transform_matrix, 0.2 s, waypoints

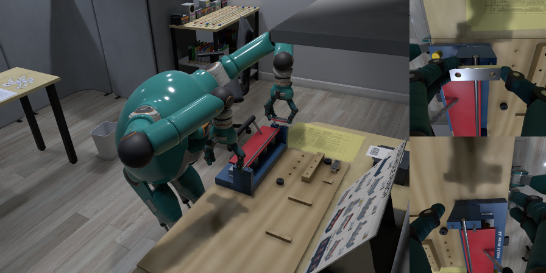R 375 -187 161, 0 0 -100, -100 -1 0, 90, tips 0 -54 145, 12 52 147, -12 53 147. L 407 195 151, 0 0 -100, 100 -6 0, 57, tips 0 37 145, 12 -32 146, -12 -42 147. Base. Camera 886 -1003 852, -50 70 -52, 84 54 -7
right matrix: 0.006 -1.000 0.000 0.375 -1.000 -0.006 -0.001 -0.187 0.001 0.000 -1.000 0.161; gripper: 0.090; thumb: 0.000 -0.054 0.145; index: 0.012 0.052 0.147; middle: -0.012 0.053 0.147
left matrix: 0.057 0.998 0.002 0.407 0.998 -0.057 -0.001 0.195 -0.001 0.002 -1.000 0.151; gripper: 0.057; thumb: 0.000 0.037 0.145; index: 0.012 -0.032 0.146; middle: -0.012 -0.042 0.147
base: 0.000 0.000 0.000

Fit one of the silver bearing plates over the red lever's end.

right matrix: 0.006 -1.000 0.000 0.375 -1.000 -0.006 -0.002 -0.187 0.002 0.000 -1.000 0.161; gripper: 0.091; index: 0.012 0.054 0.146; middle: -0.012 0.054 0.147
left matrix: 0.060 0.998 -0.002 0.408 0.998 -0.060 0.001 0.195 0.001 -0.002 -1.000 0.151; gripper: 0.042; thumb: 0.000 0.027 0.143; middle: -0.012 -0.028 0.145
